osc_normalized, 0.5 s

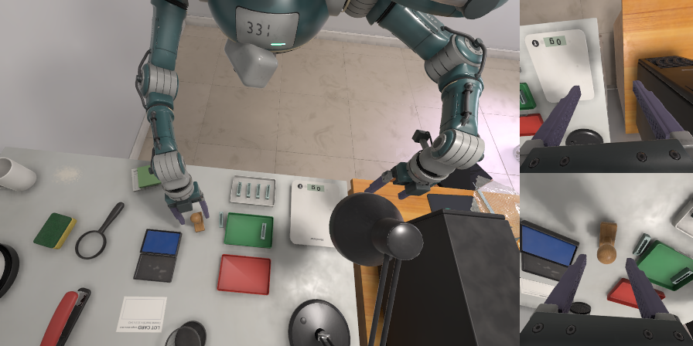R 442 -159 82, 24 9 -97, -36 93 0, 60. L 357 355 201, 0 0 -100, 0 100 0, 80. Camera 598 11 762, -43 1 -90, -9 99 5

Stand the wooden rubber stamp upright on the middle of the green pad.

[0.001, 0.000, -0.151, 0.001, 0.004, 0.001, 0.35, 0.000, 0.000, 0.000, 0.000, 0.000, 0.000, -1.00]
